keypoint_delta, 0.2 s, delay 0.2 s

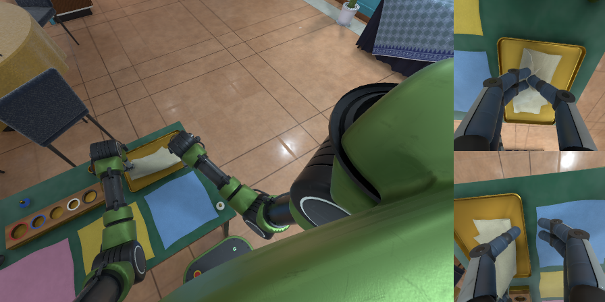R -184 801 417, 0 100 0, 52 0 -86, 28, tips 0 -23 145, 12 22 147, -12 22 146. L -423 792 385, 0 100 0, -52 0 85, 0, tips 0 5 145, 12 -6 146, -12 -6 147. Base. Head -32 60. Camera 902, 0 87 50, 100 0 0

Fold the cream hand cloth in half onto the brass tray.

R500500500498500504503500496i500501500m500501500 L515519467500500498500499498t500475485i500519491m500520490 B500500500 E501500
